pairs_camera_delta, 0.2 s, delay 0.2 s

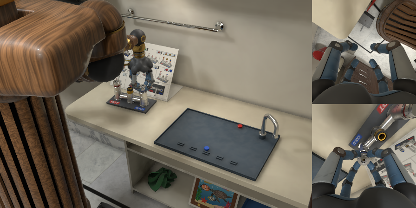R -74 -96 1887, 6 84 54, 53 -49 69, 34, tips 0 -27 178, 26 0 178, -1 27 178, -28 0 178. L -482 -106 1683, 6 84 54, 77 30 -56, 60, tips 0 40 179, 39 0 179, 0 -40 179, -40 0 179. Base. Camera 1067, -6 -84 -54

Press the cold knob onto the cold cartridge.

R: position x=+1 y=+4 z=+2 rotation rx=+0.1 ry=+0.0 rz=+0.0 grip=-15 thumb thumb_x=-1 thumb_y=+23 thumb_z=-13 index index_x=-31 index_y=-3 index_z=-19 middle middle_x=+2 middle_y=-33 middle_z=-20 ring ring_x=+35 ring_y=+4 ring_z=-22 | L: position x=+0 y=+0 z=+0 grip=-1 index index_x=+0 index_y=+0 index_z=+0 middle middle_x=+0 middle_y=+0 middle_z=+0 ring ring_x=+0 ring_y=+0 ring_z=+0 | base forward=+0 left=+0 turn_left=+0.0
